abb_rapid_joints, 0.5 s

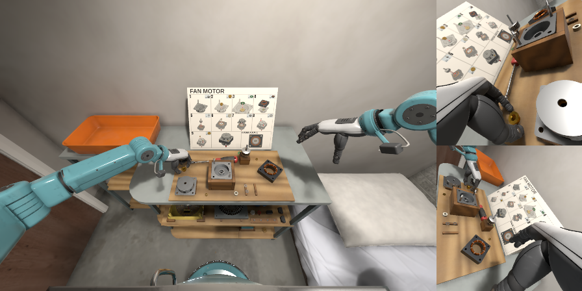R joints 44 73 -29 114 86 -67 -8, 457 -323 218, 0 0 -100, 76 65 0, 96, tips 15 -12 123, 21 106 124, 4 106 125. L joints 55 43 -69 94 60 -46 3, 513 155 26, -2 -2 -100, -71 70 0, 17, tips 15 -24 125, 15 -70 126, 7 -44 74. Torso joints 320. Base. Head 0 47. Camera 143 0 575, 68 0 -73, 0 -100 0
T_ROB_R: MoveAbsJ [43.8,72.9,-29.4,114.3,85.9,-67.0,-8.0], vmax, fine, tool0;
T_ROB_R: g_MoveTo 96.0;
T_ROB_R: Set_thumb [15.0,-12.0,123.1];
T_ROB_R: Set_index [21.2,105.6,124.2];
T_ROB_R: Set_middle [4.1,106.3,125.3];
T_ROB_L: MoveAbsJ [55.1,43.0,-68.9,93.6,60.4,-46.1,3.0], vmax, fine, tool0;
T_ROB_L: g_MoveTo 17.3;
T_ROB_L: Set_thumb [14.8,-24.3,124.6];
T_ROB_L: Set_index [15.1,-69.7,125.5];
T_ROB_L: Set_middle [6.7,-43.5,73.8];
Set_torso [319.8];
Set_base [0.0,0.0,0.0];
Set_head [0.0,47.1];

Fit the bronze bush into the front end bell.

T_ROB_L: MoveAbsJ [55.1,42.9,-69.1,94.4,57.7,-46.5,4.2], vmax, fine, tool0;
T_ROB_L: g_MoveTo 8.6;
T_ROB_L: Set_thumb [14.8,-30.3,124.6];
T_ROB_L: Set_index [15.1,-63.7,125.5];
T_ROB_L: Set_middle [6.6,-43.7,73.1];
Set_base [-0.1,-0.2,0.0];
Set_head [0.1,47.2];
